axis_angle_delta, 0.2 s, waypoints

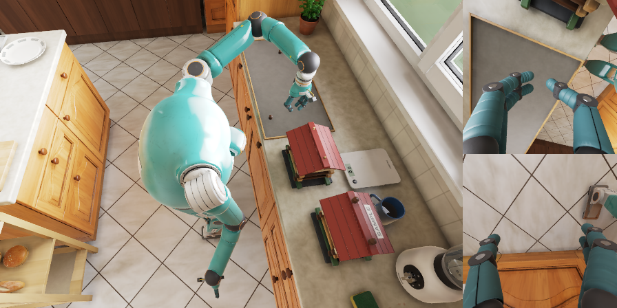R 2 -435 414, 1 1 -100, 0 100 1, 126, tips 0 -75 146, 12 74 147, -12 74 147. L 437 136 1050, 1 1 -100, -95 -31 -2, 19, tips 0 19 145, 12 -17 146, -12 -18 146. Base. Camera 75 -526 1866, 7 50 -86, 99 -14 0

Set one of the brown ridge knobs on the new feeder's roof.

right position: 0.0 0.0 0.0; index: 0.0 0.0 0.0; middle: 0.0 0.0 0.0
left position: -2.6 3.7 -3.7; rotation: -0.53 0.84 -0.09 0.3; gripper: 2.3; thumb: 0.0 0.2 0.1; index: 0.0 -0.2 0.1; middle: 0.0 -0.2 0.1
base: 0.0 0.0 0.0
